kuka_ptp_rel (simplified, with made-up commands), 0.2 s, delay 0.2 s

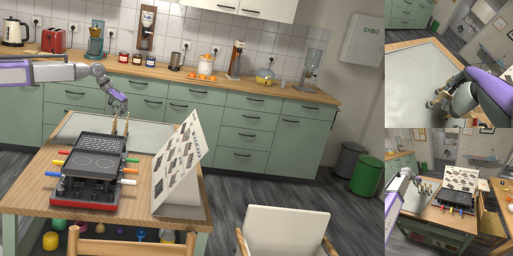R joints -7 96 145 -11 -60 18, 781 68 984, 0 -1 -100, 99 -15 0, 17, tips 15 32 121, 24 64 123, 6 64 122, -9 31 77, -18 32 70. Torso joints 622. Base. Camera 486 -1597 1580, 36 87 -34, 93 -32 17

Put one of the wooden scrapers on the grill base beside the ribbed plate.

GRIP(12.0)
SET_thumb({thumb_x 0.1, thumb_y 3.7, thumb_z -1.0})
SET_index({index_x 0.1, index_y -1.3, index_z 0.2})
SET_middle({middle_x 0.0, middle_y -2.1, middle_z -0.8})
SET_ring({ring_x 0.2, ring_y 0.0, ring_z -0.5})
SET_little({little_x 0.2, little_y -0.3, little_z 0.0})
